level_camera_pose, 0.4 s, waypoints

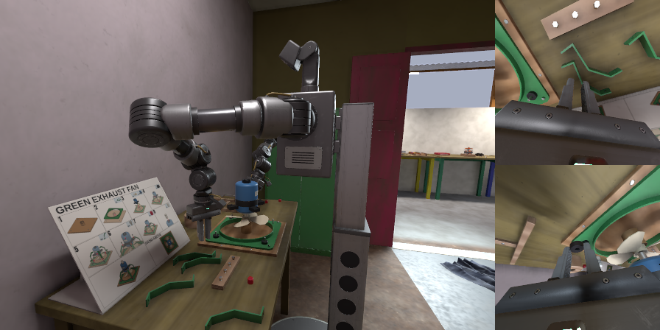R -6 358 1208, -42 85 -32, 59 -1 -81, 24. L -151 370 798, 0 100 0, -76 0 -65, 16. Base. Camera 459, 0 14 99, 100 0 0
R498590552458585468559499419024 L462593449500600500424500435016 B500500500

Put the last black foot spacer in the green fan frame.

R499589552458585468559499419000 L462592449500600500424500435016 B435500500
